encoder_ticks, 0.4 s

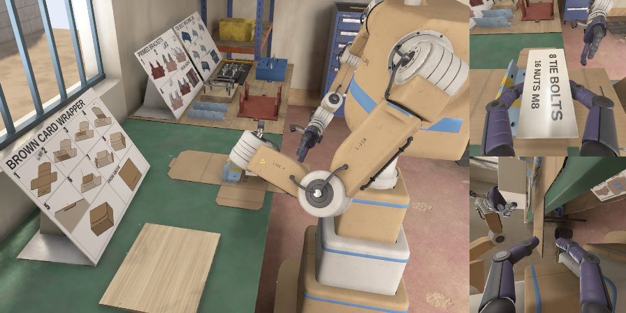R joints 9 54 -78 98 6 27 -162, 230 -124 3, 31 91 -26, 0 -27 -96, 28, tips 0 -22 146, 0 22 147. L joints 30 20 -36 91 -69 -12 119, 353 7 71, 3 -82 -57, -100 -4 0, 59, tips 0 37 145, 0 -39 146. Torso joints 536. Base. Camera 259 987 664, 15 -84 -52, -98 -19 2
2156,2662,1163,3161,2121,2350,210,28,0,-22,146,0,22,147,2384,2281,1635,3082,1268,1917,3402,59,0,37,145,0,-39,146,536,0,0,2048

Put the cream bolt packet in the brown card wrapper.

2156,2662,1163,3160,2122,2350,210,28,0,-23,146,0,22,147,2390,2276,1621,3039,1271,1933,3362,44,0,6,135,0,8,128,536,0,0,2048
